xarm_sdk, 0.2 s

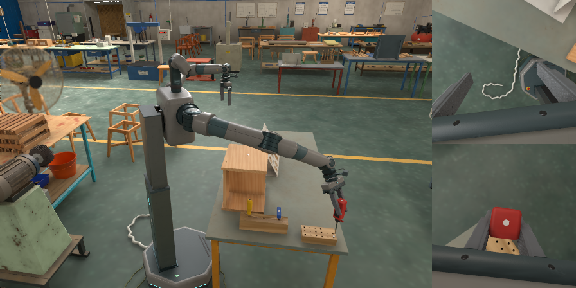R 688 -761 236, 13 -49 -86, -96 -26 0, 42. L 553 422 489, 0 0 -100, 0 -100 0, 128. Base. Camera -354 -1663 1220, 33 84 -44, 93 -37 -1
right.set_servo_cartesian([688.1, -761.0, 236.3, -180.0, -30.5, -74.7])
right.set_gripper_position(276)
left.set_servo_cartesian([553.5, 422.0, 489.0, 180.0, 0.0, 0.2])
left.set_gripper_position(850)
base.move(0.0, 0.0, 0.0)

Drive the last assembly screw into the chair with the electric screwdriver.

right.set_servo_cartesian([688.7, -760.0, 237.3, -180.0, -30.5, -74.7])
right.set_gripper_position(214)
left.set_servo_cartesian([553.5, 422.1, 488.9, 179.9, 0.0, 0.2])
base.move(0.1, 0.0, 0.0)
